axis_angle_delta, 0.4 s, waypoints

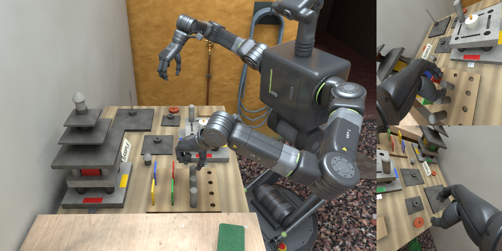R 414 -349 196, 0 0 -100, 97 24 0, 51, tips 15 13 124, 24 79 125, 6 80 125, -10 40 66, -22 39 59. L 541 104 95, 0 0 -100, -33 95 0, 33, tips 14 -23 124, 23 -70 125, 7 -71 125, -10 -40 66, -21 -39 59. Base. Camera 857 695 700, -37 -74 -56, -89 45 0

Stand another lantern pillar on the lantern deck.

right position: 0.0 0.0 0.0; thumb: 0.0 0.0 0.0; index: 0.0 0.0 0.0; middle: 0.0 0.0 0.0; ring: 0.0 0.0 0.0; little: 0.0 0.0 0.0
left position: 0.0 0.2 -2.4; rotation: 0.58 -0.78 0.25 0.2; thumb: 0.0 0.0 0.0; index: 0.0 0.0 0.0; middle: 0.0 0.0 0.0; ring: 0.0 0.0 0.0; little: 0.1 0.0 0.0
base: 0.0 0.0 0.0
